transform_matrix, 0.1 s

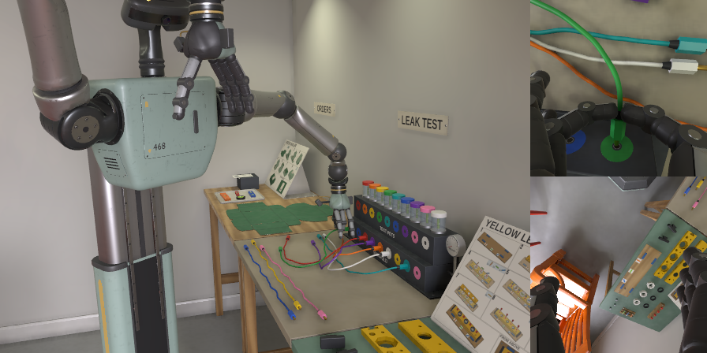R 457 -164 583, 0 0 -100, 0 100 0, 126, tips 0 -75 145, 23 74 147, 0 74 147, -23 74 147. L 123 757 46, 9 -9 -99, -79 60 -13, 2, tips 0 11 129, 23 -77 145, 0 -8 131, -23 -77 145. Base. Camera 1112 -753 628, -66 73 -20, 75 66 -4
right matrix: -1.000 0.000 -0.002 0.457 0.000 1.000 -0.001 -0.164 0.002 -0.001 -1.000 0.583; gripper: 0.126; thumb: 0.000 -0.075 0.145; index: 0.023 0.074 0.147; middle: 0.000 0.074 0.147; ring: -0.023 0.074 0.147
left matrix: -0.610 -0.787 0.090 0.123 -0.792 0.603 -0.094 0.757 0.019 -0.129 -0.991 0.046; gripper: 0.002; thumb: 0.000 0.011 0.129; index: 0.023 -0.077 0.145; middle: 0.000 -0.008 0.131; ring: -0.023 -0.077 0.145
base: 0.000 0.000 0.000

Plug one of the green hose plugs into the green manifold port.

right matrix: -1.000 0.000 -0.001 0.456 0.000 1.000 0.000 -0.164 0.001 0.000 -1.000 0.583
left matrix: -0.610 -0.787 0.090 0.125 -0.792 0.603 -0.092 0.761 0.018 -0.128 -0.992 0.045; gripper: 0.000; thumb: 0.000 0.005 0.125; middle: 0.000 0.003 0.125; ring: -0.023 -0.078 0.145
